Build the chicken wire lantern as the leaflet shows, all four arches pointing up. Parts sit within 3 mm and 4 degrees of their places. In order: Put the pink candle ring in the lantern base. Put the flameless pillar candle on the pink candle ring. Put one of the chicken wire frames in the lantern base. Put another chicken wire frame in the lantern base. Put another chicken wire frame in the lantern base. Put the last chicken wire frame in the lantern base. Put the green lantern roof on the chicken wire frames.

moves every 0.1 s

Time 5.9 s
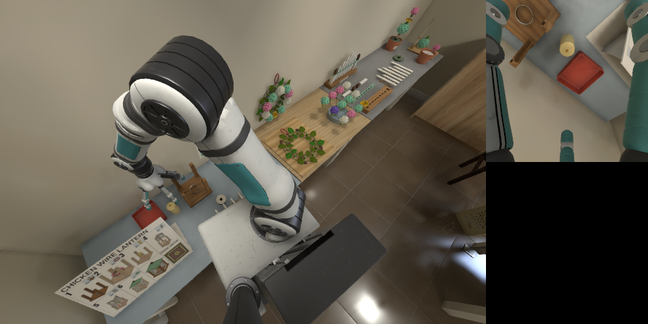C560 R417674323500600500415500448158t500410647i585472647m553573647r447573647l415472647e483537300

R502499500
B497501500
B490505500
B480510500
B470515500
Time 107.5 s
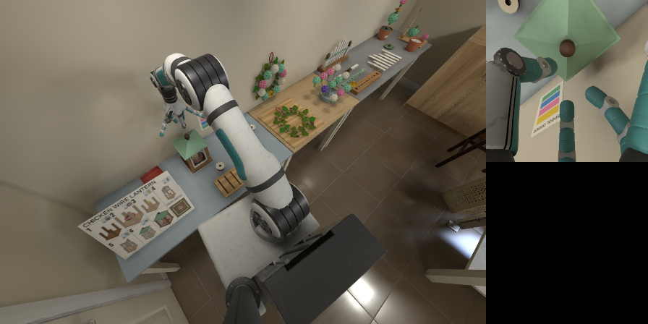C560 R421675413500600500447500585044t500470646i613463629m518524647r483524647l388464630e478565342

hold
hold
hold
Ri501500500
Ri500500501
Ri500500501
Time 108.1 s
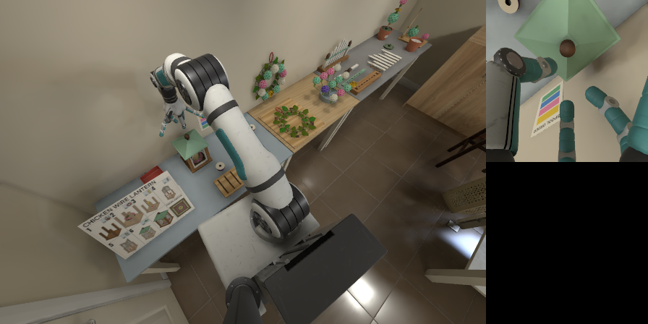C560 R421675413500600500447500584044t500470646i614463628m518524647r483524647l388464630e478565342

hold
hold
hold
hold
hold
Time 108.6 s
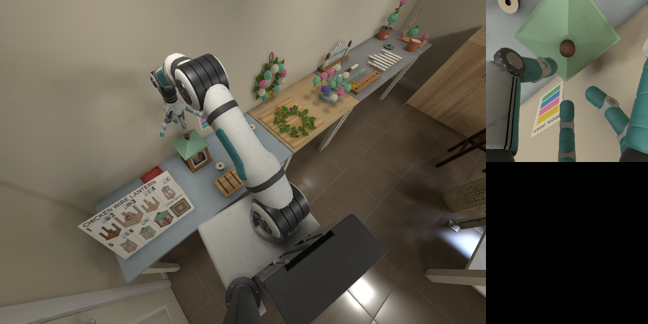C560 R421675413500600500447500584044t500470646i612464630m518524647r483524647l388464630e478565342

done
